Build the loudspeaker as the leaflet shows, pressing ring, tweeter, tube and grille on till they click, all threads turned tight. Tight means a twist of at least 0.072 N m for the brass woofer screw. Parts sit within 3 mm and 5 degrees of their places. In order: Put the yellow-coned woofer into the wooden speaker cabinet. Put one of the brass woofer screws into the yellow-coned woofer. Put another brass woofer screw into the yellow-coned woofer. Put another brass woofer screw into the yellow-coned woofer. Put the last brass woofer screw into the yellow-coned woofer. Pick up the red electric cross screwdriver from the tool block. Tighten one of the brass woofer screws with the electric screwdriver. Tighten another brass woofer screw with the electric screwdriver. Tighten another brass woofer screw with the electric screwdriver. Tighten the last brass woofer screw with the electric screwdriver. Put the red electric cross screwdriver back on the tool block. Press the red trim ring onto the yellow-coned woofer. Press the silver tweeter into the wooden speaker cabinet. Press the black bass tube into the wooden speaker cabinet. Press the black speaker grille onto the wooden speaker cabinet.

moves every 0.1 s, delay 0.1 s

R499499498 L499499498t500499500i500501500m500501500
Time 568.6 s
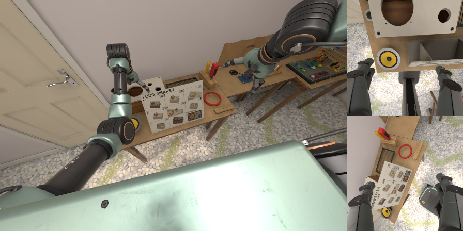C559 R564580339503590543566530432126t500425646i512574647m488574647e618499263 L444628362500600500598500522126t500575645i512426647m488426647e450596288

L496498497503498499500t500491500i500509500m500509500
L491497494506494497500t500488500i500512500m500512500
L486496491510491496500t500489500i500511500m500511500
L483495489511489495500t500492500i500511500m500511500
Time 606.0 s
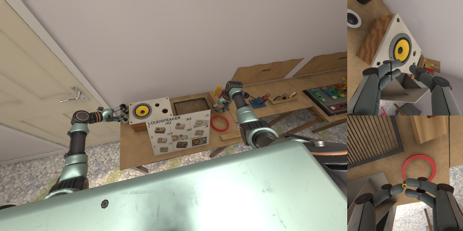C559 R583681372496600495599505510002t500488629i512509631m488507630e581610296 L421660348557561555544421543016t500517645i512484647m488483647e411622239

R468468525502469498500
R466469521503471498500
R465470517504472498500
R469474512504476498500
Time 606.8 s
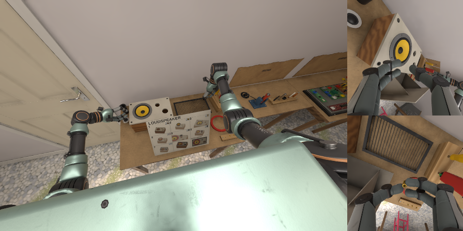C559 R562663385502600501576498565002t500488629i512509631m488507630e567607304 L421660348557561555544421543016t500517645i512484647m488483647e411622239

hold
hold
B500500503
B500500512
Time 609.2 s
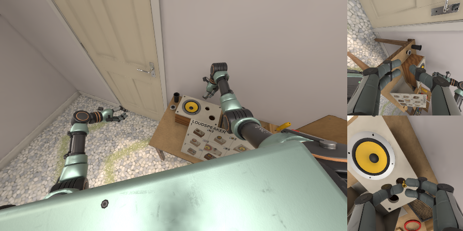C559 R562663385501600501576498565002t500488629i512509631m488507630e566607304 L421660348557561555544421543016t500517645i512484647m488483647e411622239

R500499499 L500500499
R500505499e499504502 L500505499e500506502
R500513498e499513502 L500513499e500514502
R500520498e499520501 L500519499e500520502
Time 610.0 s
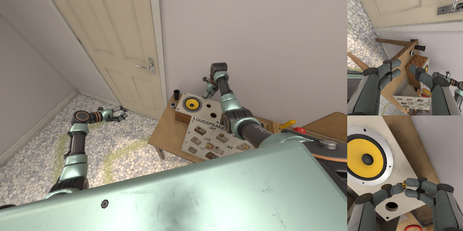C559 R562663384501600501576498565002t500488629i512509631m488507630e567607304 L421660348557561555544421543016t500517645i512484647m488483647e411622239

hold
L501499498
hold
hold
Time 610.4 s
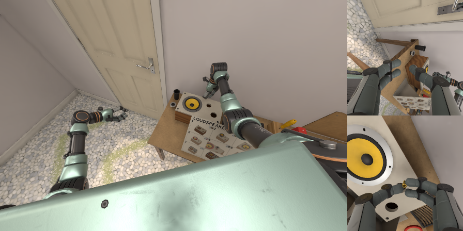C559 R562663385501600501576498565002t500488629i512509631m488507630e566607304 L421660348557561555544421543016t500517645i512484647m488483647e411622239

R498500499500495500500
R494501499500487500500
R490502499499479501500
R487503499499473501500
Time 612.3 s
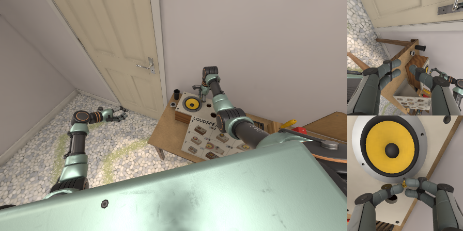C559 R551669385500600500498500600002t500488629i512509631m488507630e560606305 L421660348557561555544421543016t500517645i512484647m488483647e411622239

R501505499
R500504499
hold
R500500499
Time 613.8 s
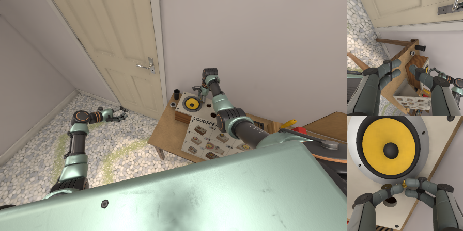C559 R551672384500600500498500600002t500488629i512509631m488507630e559606305 L421660348557561555544421543016t500517645i512484647m488483647e411622239

R501502498
R501502499
R500502499
R500501499
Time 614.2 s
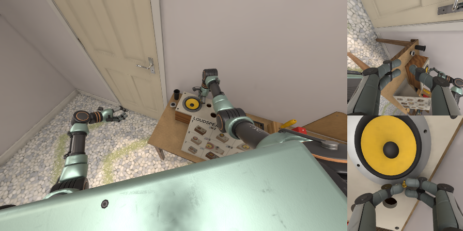C559 R552673385500600500498500600002t500488629i512509631m488507630e559606305 L421660348557561555544421543016t500517645i512484647m488483647e411622239

R499501499
R500502499
R500502499
R501502499
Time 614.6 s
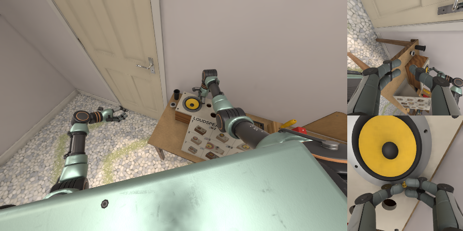C559 R551674385500600500498500600002t500488629i512509631m488507630e559606305 L421660348557561555544421543016t500517645i512484647m488483647e411622239

R500501499
hold
hold
hold
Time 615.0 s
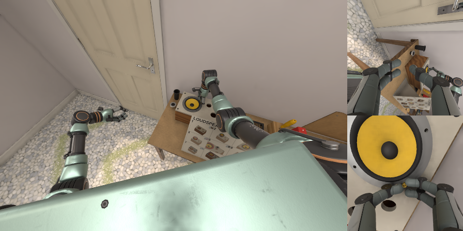C559 R551675385500600500498500600002t500489629i512509630m488507630e559606306 L421660348557561555544421543016t500517645i512484647m488483647e411622239

hold
Ri500499500
Rt500499500i500501500m500501500
Rt500497500i500502500m500503500
Rt500496500i500504500m500504500
Rt500495500i500505500m500505500
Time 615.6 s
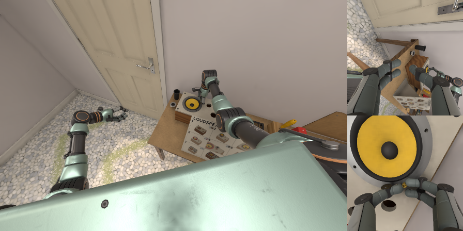C559 R551675385500600500498500600005t500487629i512510630m488508630e559606306 L421660348557561555544421543016t500517645i512484647m488483647e411622239

Rt500494500i500507500m500507500
Rt500495500i500507500
Rt500496500
Rt500497501i500502501
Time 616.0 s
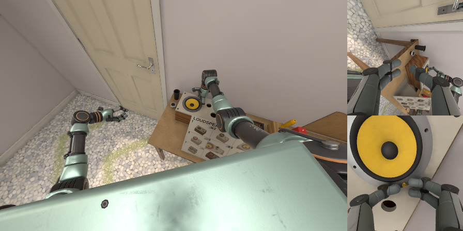C559 R551675385500600500498500600018t500481629i512517630m488515630e559606306 L421660348557561555544421543016t500517645i512484647m488483647e411622239

Rt500499501i500500501
Rt500501501i500499501
hold
Rt500502500
hold
R501499499
R501494498t500501500
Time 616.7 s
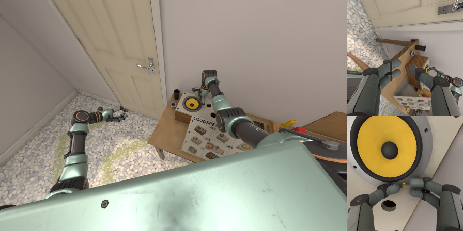C559 R551674385500600500498500600017t500482629i512517631m488516630e559606306 L421660348557561555544421543016t500517645i512484647m488483647e411622239

R501488498
R500484499m500501500
R500483499
R500489499
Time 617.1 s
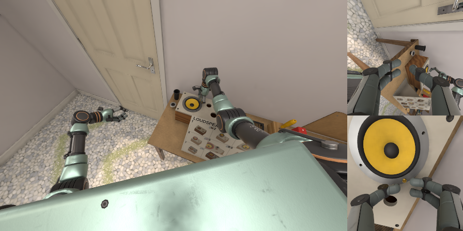C559 R551669385500600500498500600017t500482630i512517631m488516630e560607305 L421660348557561555544421543016t500517645i512484647m488483647e411622239

hold
hold
R500498499 L500498499
R500493498e499493502 L500493499e500494502
R500485498e499485502 L500485499e501486502
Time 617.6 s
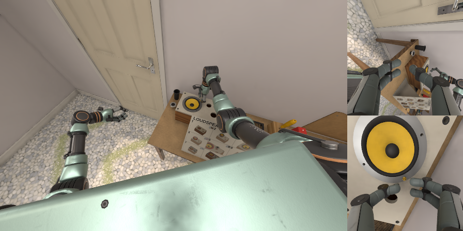C559 R551668385500600500498500600017t500482630i512517631m488516630e560606305 L421660347557561555544421543016t500517645i512484647m488483647e411621239

R501479498e499478502 L500479499e501480502
R501478498e499476502 L501478498e501478502
R501481499e499478502 L501481499e501480503
R500489499e498486502 L501489499e501488503
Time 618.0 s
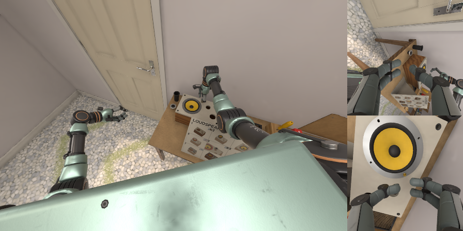C559 R551668385500600500498500600017t500482630i512517631m488516630e560607305 L421660348557561555544421543016t500517645i512484647m488483647e411622239

hold
hold
hold
hold
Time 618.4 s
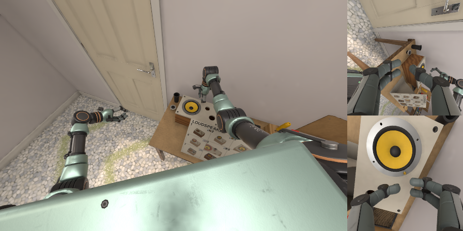C559 R551669385500600500498500600017t500482630i512517631m488516630e560607305 L421660348557561554544421543016t500517645i512484647m488483647e411622239

R508499491499500499500
R517499483499501499500
R528500476498502499500
R535499470497503499500
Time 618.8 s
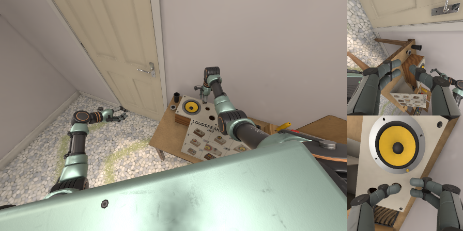C559 R556669380501600499499501600017t500482630i512517631m488516630e565611300 L421660347557561555544421543016t500517645i512484647m488483647e411622239

R540500466497503499500
R541501465497503498500
R543502464496504498500
R542502466496504499500
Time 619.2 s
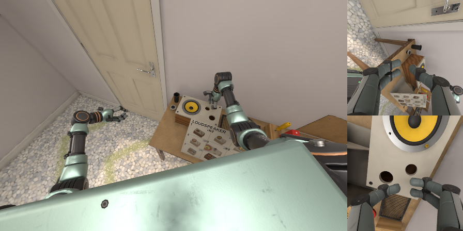C559 R572669367503600495503505600017t500482630i512517631m488516630e580615289 L421660348557561555544421543016t500517645i512484647m488483647e411622239

R543503465496505499500
R542504466497505498500
R542505468498505498500 L500499499
R544506467497505499500
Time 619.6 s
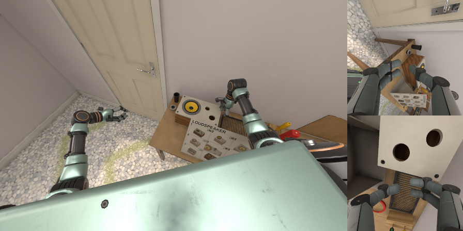C559 R590671353505599490510510599017t500482630i512517631m488516630e597613278 L421660348557561554544421543016t500517645i512484647m488483647e411622239

R544507468497506499500
R543508470498507499500
R545510471498507499500
R546512472498508500500
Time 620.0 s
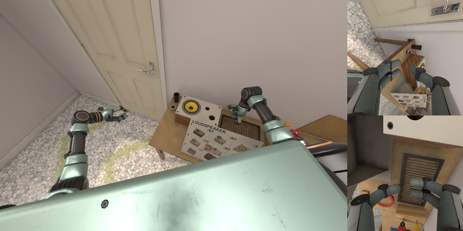C559 R609674340505599486519513597017t500482630i512517631m488516630e612605269 L421660348557561555544421543016t500517645i512484647m488483647e411622240

R546516475499509500500
R546519477499510500500
R544523482500511501500
R544527485501513501500
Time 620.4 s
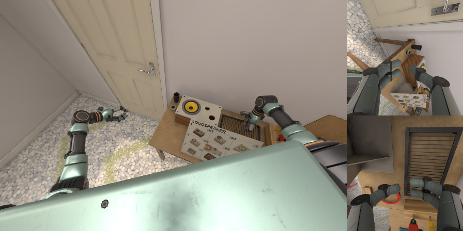C559 R628682331503599483532515593017t500482630i512517631m488516630e619599265 L421660348557561555544421543016t500517645i512484647m488483647e410622240

R541529486501513501500
R540530482501512501500
R536527473502510501500
R532523465503508501500
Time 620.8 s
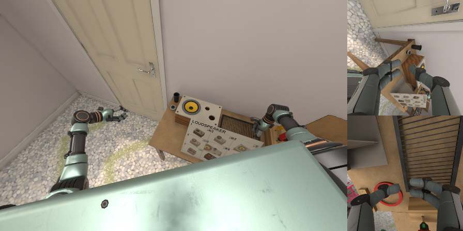C559 R645695324497599485548515586017t500482630i512517631m488516630e616600269 L421660348557561555544421543016t500517645i512484647m488483647e411622240

R526518456503505501500
R520513451503501500500
R514508448503499499500
R507503450504497499500
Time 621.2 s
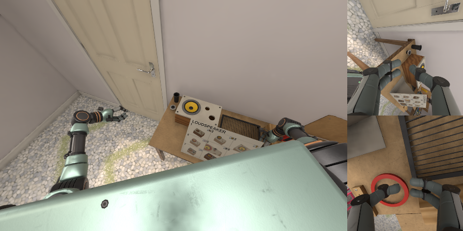C559 R656703303495599489552512584017t500482630i512517631m488516630e621597258 L421660348557561555544421543016t500517645i512484647m488483647e410622240

R502500451503496500500
R500499450503495500500
R499499448503494499500
R498499446503494499500
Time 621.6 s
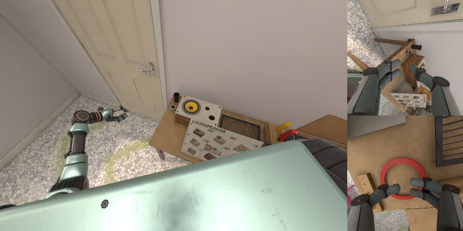C559 R657703283497600494546507588017t500482630i512517631m488516630e629585244 L421660348557561555544421543016t500517645i512484647m488483647e410622240

R498500444503494499500
R498501444503493499500
R498505446503493499500
R499509453503495499500
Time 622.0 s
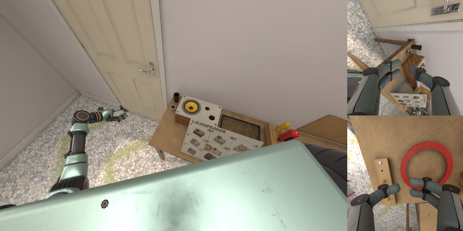C559 R657704264499600498539503592017t500482630i512517631m488516630e632575235 L421660348557561555544421543016t500517645i512484647m488483647e410622240

R499512465502496499500
R499512480
R499508492
R499503498
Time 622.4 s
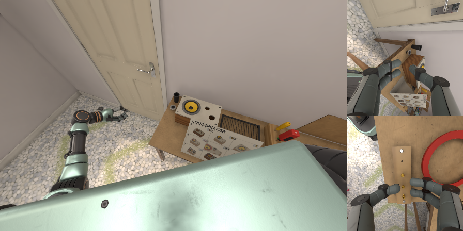C559 R656709252500600500534500594017t500482630i512517631m488516630e629580229 L421660348557561555544421543016t500517645i512484647m488483647e410622241

hold
hold
hold
hold
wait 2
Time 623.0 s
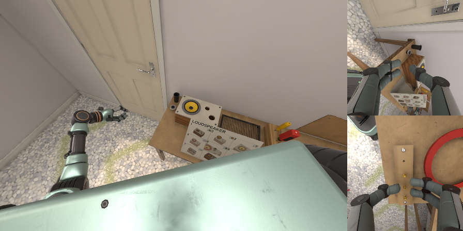C559 R656709251500600500534500594017t500482630i512517631m488516630e628580228 L421660348557561555544421543016t500517645i512484647m488483647e410622240

R499499500
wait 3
R498506499
R497513500500500499500
R497517500
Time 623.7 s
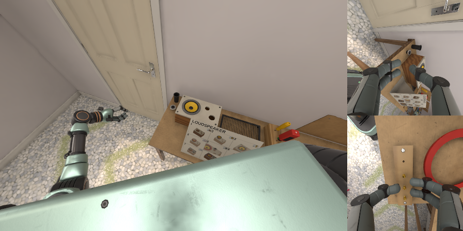C559 R656711252500600500534500594017t500482630i512517631m488516630e627584228 L421660348557561555544421543016t500517645i512484647m488483647e410622240

R498516499
R499513499
R499509499
R499505499
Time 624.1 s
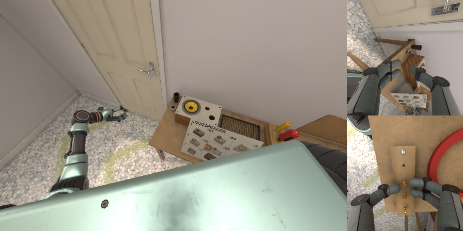C559 R655718252501600500534500594017t500482630i512517631m488516630e622591228 L421660348557561555544421543016t500517645i512484647m488483647e410622240

hold
hold
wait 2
Rt500505500i500495500m500495500
hold
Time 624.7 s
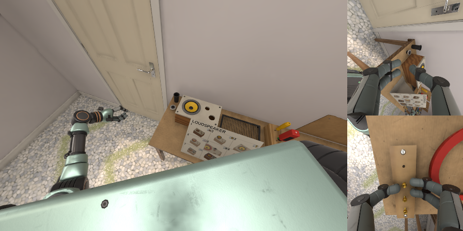C559 R655719252501600500534500594016t500483630i512516631m488516630e622592228 L421660348557561555544421543016t500517645i512484647m488483647e410622240

Ri500495500m500495500
Rt500504500i500495500m500495500
Ri500495500m500495500
Rt500503500i500495500m500495500
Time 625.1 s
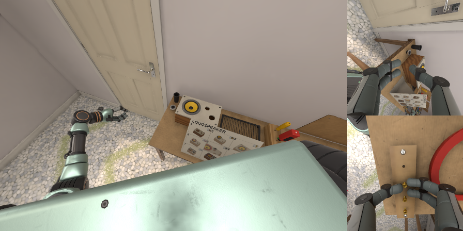C559 R655719252501600500534500594004t500489630i512510631m488510631e622592228 L421660348557561555544421543016t500517645i512484647m488483647e411622240

Rt500499500i500499500m500495500
Rt500500499i500499499m500500499
hold
Rt500502499i500498499m500501500
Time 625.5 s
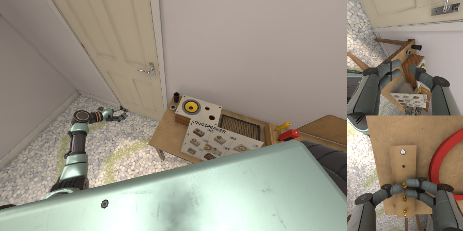C559 R655719252501600500534500594003t500488629i512509631m488507630e622592228 L421660348557561555544421543016t500517645i512484647m488483647e410622240

hold
hold
R500493500
R500487500
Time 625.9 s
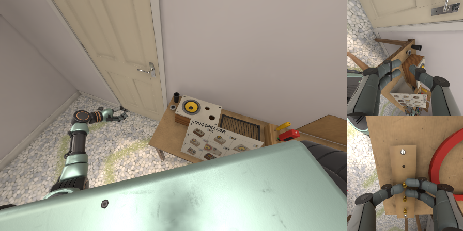C559 R655717252501600500534500594002t500489629i512509631m488507630e623591228 L421660348557561555544421543016t500517645i512484647m488483647e411622240

R501482501500499500500
R501481504500497501500
R504478517500490501500
R507477532500482502500
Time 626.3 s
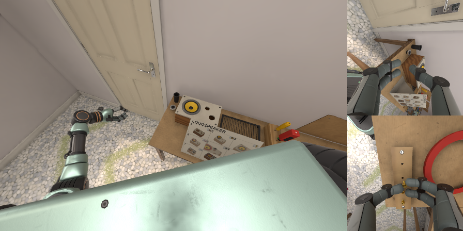C559 R657709257500600500525500597002t500489629i512509631m488507630e628582230 L421660348557561555544421543016t500517645i512484647m488483647e411622241

R510478544499476503500
R511480550498473503500
R512481552498471503500
R511482552498470502500
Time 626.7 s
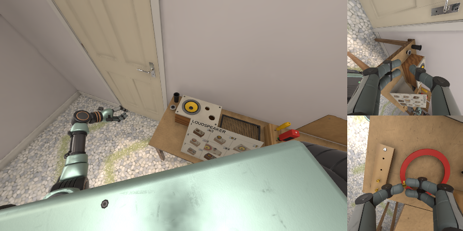C559 R661701278496600496485503599002t500489629i512509631m488507630e631579241 L421660348557561554544421543016t500517645i512484647m488483647e410622240

R508483551498471502500
R504483551498471502500
R496482551498471501500
R488482550498471500500
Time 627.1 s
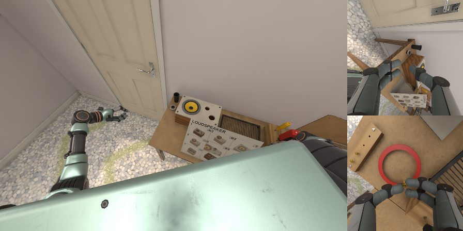C559 R662695297496600492450505586002t500489629i512509631m488507630e629585253 L421660348557561555544421543016t500517645i512484647m488483647e410622240

R480481548498472499500
R473481545498473499500
R468481541498475499500
R463482539499476499500
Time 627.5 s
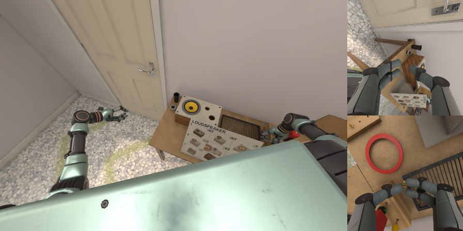C559 R652687317501599488420508559002t500489629i512509631m488507630e626589260 L421660348557561555544421543016t500517645i512484647m488483647e410622240

R460483535499478499500
R458483533499480499500
R455484531499481499500
R454484528500482499500
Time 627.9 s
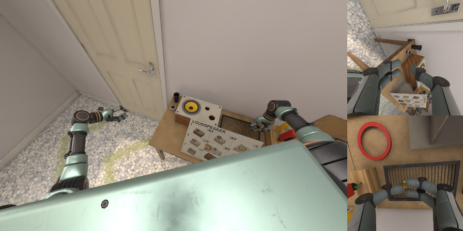C559 R632680333508599487405511529002t500489629i512509631m488507630e621595265 L421660348557561555544421543016t500517645i512484647m488483647e410622240

R453484526500483499500
R452485524500483499500
R451486523500484499500
R449486523501483499500
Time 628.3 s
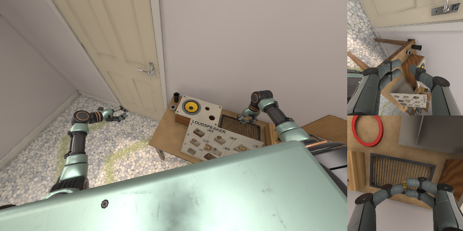C559 R615674343512599489401512507002t500489629i512509631m488507630e611605270 L421660348557561555544421543016t500517645i512484647m488483647e411622240

R450487522501483499500
R450488522500483499500
R449488522500483500500
R449489520501482500500
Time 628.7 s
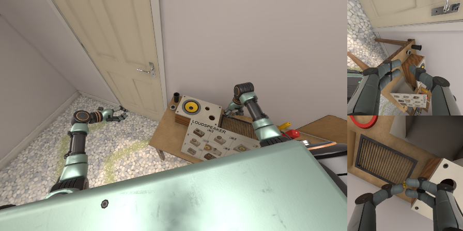C559 R594669353515599493402513483002t500489629i512509631m488507630e595614277 L421660348557561555544421543016t500517645i512484647m488483647e411622240

R449491519501481500500
R449492519501481501500
R449494518501480501500
R447496517501479501500
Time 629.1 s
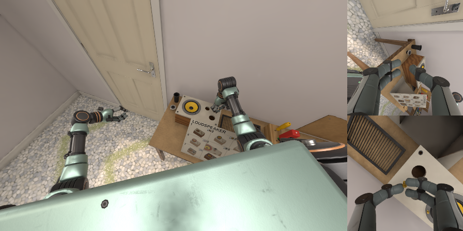C559 R572666361515599499411513456002t500489629i512509631m488507630e576619284 L421660348557561555544421543016t500517645i512484647m488483647e411622239

R446498515500477502500
R446500514500476503500
R447505511500475504500
R446509508499473504500
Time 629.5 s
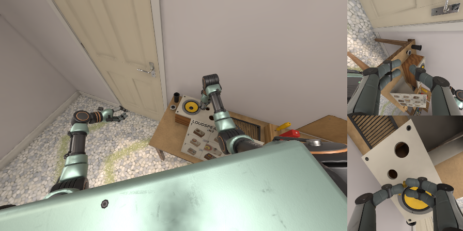C559 R549667367511599503431510428002t500489629i512509631m488507630e558620288 L421660348557561555544421543016t500517645i512484647m488483647e411622239

R448512506498472504500
R449514504498472505500
R450516504497473505500
R455517503497475504500
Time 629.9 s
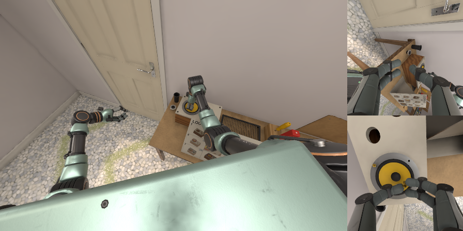C559 R527673370504600502465503407002t500489629i512509631m488507630e544616291 L421660348557561555544421543016t500517645i512484647m488483647e411622239

R467516502498482503500
R480514501499489502500
R492508500500495501500
hold
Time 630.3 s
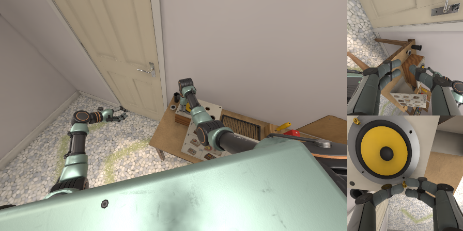C559 R517679371501600500483500401002t500489629i512509631m488507630e539613294 L421660348557561555544421543016t500517645i512484647m488483647e411622239

hold
hold
hold
hold
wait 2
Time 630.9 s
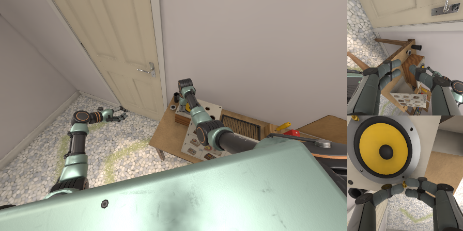C559 R517679371501600500483500401002t500489629i512509631m488507630e539613294 L421660348557561555544421543016t500517645i512484647m488483647e411622239

R503499499
hold
hold
hold
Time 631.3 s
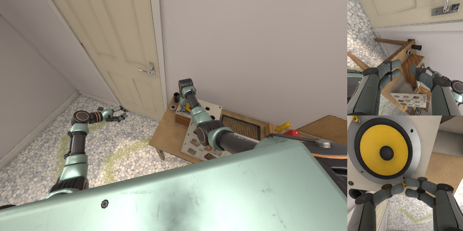C559 R517679371501600500483500401002t500489629i512509631m488507630e539613294 L421660348557561555544421543016t500517645i512484647m488483647e411622239

R502501499
R504503499500500501500
R504505499
R502505499
hold
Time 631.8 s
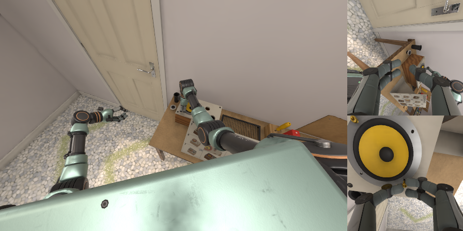C559 R518681371500600500483500401002t500489629i512509631m488507630e540613294 L421660348557561555544421543016t500517645i512484647m488483647e411622239

hold
hold
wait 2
R500500499
R500502499
